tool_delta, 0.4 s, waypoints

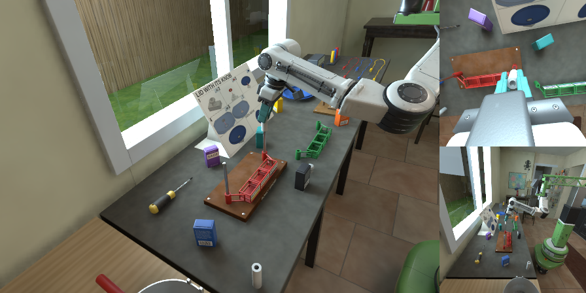R 114 415 805, -24 96 16, 54 0 84, 20. Base. Camera 622, -5 54 84, 100 10 0

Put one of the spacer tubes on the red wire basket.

R482500558500500500480 B500500500
